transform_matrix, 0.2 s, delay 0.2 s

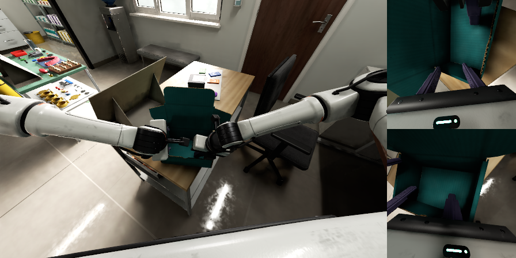R 426 -59 817, 31 29 -91, -14 -93 -34, 0. L 488 66 871, 59 -4 -80, -80 2 -60, 70. Base. Head -7 50. Camera 143 -10 1332, 64 -8 -76, -12 -99 0
right matrix: 0.941 -0.140 0.309 0.426 -0.232 -0.930 0.286 -0.059 0.247 -0.341 -0.907 0.817; gripper: 0.000
left matrix: -0.037 -0.803 0.594 0.488 -0.999 0.018 -0.037 0.066 0.019 -0.595 -0.803 0.871; gripper: 0.070
base: 0.000 0.000 0.000
head: -0.121 0.869

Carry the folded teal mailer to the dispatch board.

right matrix: 0.944 -0.147 0.295 0.425 -0.230 -0.935 0.270 -0.062 0.236 -0.323 -0.917 0.807
left matrix: 0.419 -0.849 0.322 0.489 -0.908 -0.401 0.125 0.066 0.023 -0.345 -0.938 0.917; gripper: 0.061
